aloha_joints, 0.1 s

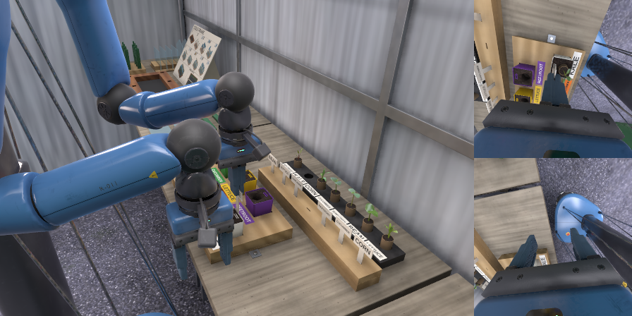R joints 2 -28 134 0 -106 -102, 259 -222 1002, 0 0 -100, -98 -17 0, 67. L joints -40 4 107 0 -110 140, 364 -25 1004, 1 0 -100, -99 -17 -1, 1. Torso joints 845. Base. Camera 218 -656 1457, 20 84 -50, 97 -23 -1
[-0.707, 0.067, 1.863, -0.006, -1.924, 2.447, 0.01, 0.034, -0.484, 2.343, -0.003, -1.856, -1.780, 0.71, 0.845, 0.000, 0.000, 0.000]

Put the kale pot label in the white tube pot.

[-0.706, 0.059, 1.858, 0.003, -1.915, 2.450, 0.00, 0.034, -0.484, 2.342, -0.003, -1.856, -1.780, 0.71, 0.845, 0.000, 0.000, 0.000]
